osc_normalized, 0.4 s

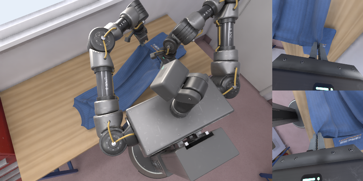R 336 -128 261, -1 11 -99, 99 10 0, 4. L 553 -104 257, 2 -20 -98, 100 10 0, 6. Base. Camera -38 202 1021, 38 -16 -91, -43 -90 -2

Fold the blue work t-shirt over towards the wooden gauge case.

[0.014, -0.125, 0.234, 0.017, -0.003, -0.002, 1.00, 0.013, -0.126, 0.239, -0.066, 0.002, 0.000, 0.92, 0.000, 0.000, 0.000]
